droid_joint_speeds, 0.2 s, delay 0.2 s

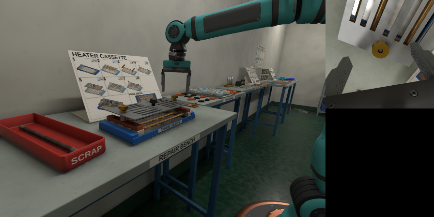R joints -38 -5 104 0 81 64, 489 340 122, 0 0 -100, 43 90 0, 93. Camera -136 673 217, 89 -39 -25, -40 -92 3

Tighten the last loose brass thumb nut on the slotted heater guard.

[0.00, -0.40, 0.25, 0.00, 0.15, 0.00, 0.00]
